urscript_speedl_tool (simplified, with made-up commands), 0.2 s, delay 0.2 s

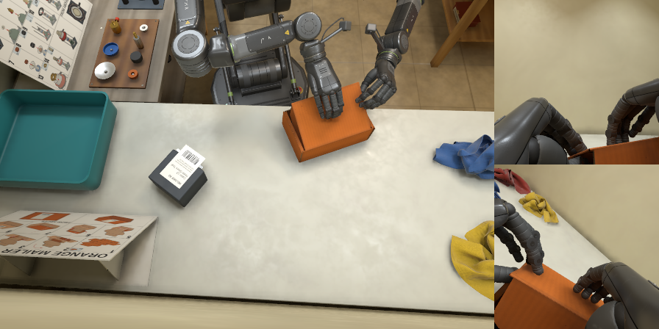R 204 831 525, 17 97 -20, 31 -24 -92, 66, tips 14 7 124, 21 88 126, 4 88 125, -12 88 121, -28 90 109. L 286 821 527, -68 44 -59, -21 65 73, 1, tips 13 -33 123, 19 -46 123, 3 -53 125, -12 -55 120, -27 -49 109. Base. Camera 1709, -4 93 38, 100 4 0

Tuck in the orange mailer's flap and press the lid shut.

right: speedl(in_tool([-0.001, -0.008, 0.005, -0.05, 0.00, -0.01]), a=5)
right: rq_move(116)
right: set_thumb([0.005, -0.003, 0.001])
right: set_index([0.000, 0.000, 0.000])
right: set_middle([0.000, 0.000, 0.000])
right: set_ring([0.000, 0.000, 0.000])
right: set_little([0.000, 0.000, 0.000])
left: speedl(in_tool([0.001, 0.006, 0.001, 0.06, 0.01, 0.06]), a=5)
left: rq_move(255)
left: set_thumb([0.000, 0.000, 0.000])
left: set_index([0.000, 0.000, 0.000])
left: set_middle([0.000, 0.000, 0.000])
left: set_ring([0.000, 0.000, 0.000])
left: set_little([0.000, 0.000, 0.000])
set_base([0.000, 0.000, 0.00])
